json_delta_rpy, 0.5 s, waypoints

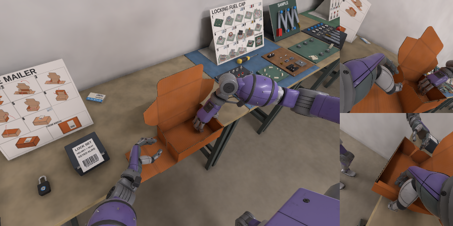R 473 -101 845, -2 -22 -97, 9 97 -22, 56, tips 15 11 124, 21 81 125, 4 82 126, -13 83 122. L 485 165 893, 0 -95 -33, -99 4 -12, 33, tips 16 -28 123, 21 -73 125, 4 -78 125, -12 -84 122. Base. Camera 183 341 1520, 51 -39 -77, -57 -82 3

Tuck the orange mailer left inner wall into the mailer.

{"right": {"position": {"x": -1.0, "y": -0.5, "z": -8.6}, "rotation": {"roll": -1.1, "pitch": 0.2, "yaw": 0.0}, "grip": 0.64, "thumb": {"thumb_x": -0.4, "thumb_y": 1.2, "thumb_z": 0.0}, "index": {"index_x": 0.9, "index_y": 13.1, "index_z": -0.1}, "middle": {"middle_x": 0.1, "middle_y": 1.4, "middle_z": 0.3}, "ring": {"ring_x": 0.0, "ring_y": 0.2, "ring_z": 0.0}}, "left": {"position": {"x": -17.3, "y": 24.7, "z": 7.9}, "rotation": {"roll": 18.1, "pitch": -28.1, "yaw": -10.1}, "grip": 0.56, "thumb": {"thumb_x": -1.0, "thumb_y": 16.3, "thumb_z": 1.9}, "index": {"index_x": 0.0, "index_y": -7.9, "index_z": 0.7}, "middle": {"middle_x": 0.0, "middle_y": -2.5, "middle_z": 0.6}, "ring": {"ring_x": 0.0, "ring_y": 2.3, "ring_z": -0.1}}, "base": {"forward": 0.0, "left": -0.1, "turn_left": 0.0}}
